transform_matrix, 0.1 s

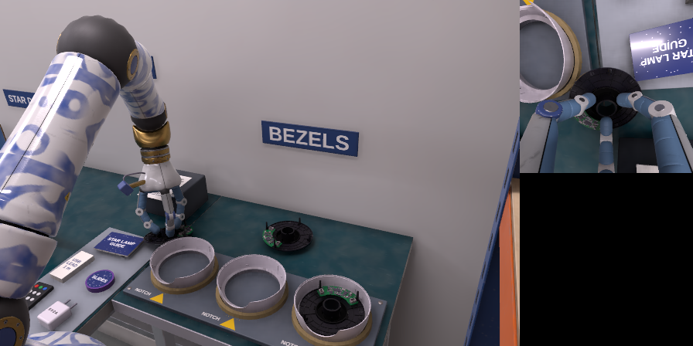R 534 -92 36, -24 -2 -97, 89 40 -23, 34, tips 0 -25 147, 21 12 146, -22 12 147. Base. Camera -236 -281 557, 88 -3 -47, -6 -100 -6
matrix: -0.389 0.890 -0.238 0.534 0.918 0.395 -0.022 -0.092 0.074 -0.228 -0.971 0.036; gripper: 0.034; thumb: 0.000 -0.025 0.147; index: 0.021 0.012 0.146; middle: -0.022 0.012 0.147
base: 0.000 0.000 0.000

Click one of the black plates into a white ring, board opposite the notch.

matrix: -0.389 0.890 -0.238 0.534 0.918 0.395 -0.022 -0.091 0.074 -0.227 -0.971 0.036; gripper: 0.027; thumb: 0.000 -0.019 0.147; index: 0.017 0.010 0.146; middle: -0.017 0.009 0.147
